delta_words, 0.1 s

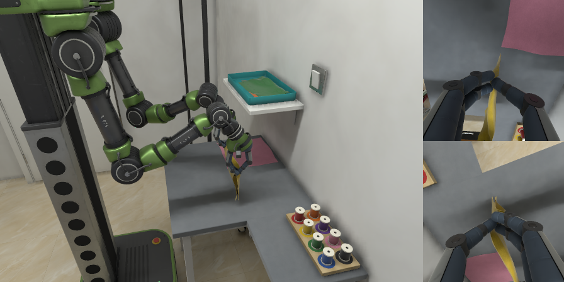R 81 611 849, 0 100 0, -100 0 3, 0, tips 0 -4 144, 12 6 145, -12 8 147. L 39 610 1045, 0 100 0, 98 0 22, 0, tips 0 5 143, 12 -7 145, -12 -7 145. Base. Camera 777, -2 50 87, 100 3 0

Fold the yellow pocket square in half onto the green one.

R left 10 up 16 away 34 ccw 3t500508496i500498499m500490496 L left 10 up 16 away 34 ccw 2t500495498i500503499m500505498 B500500500
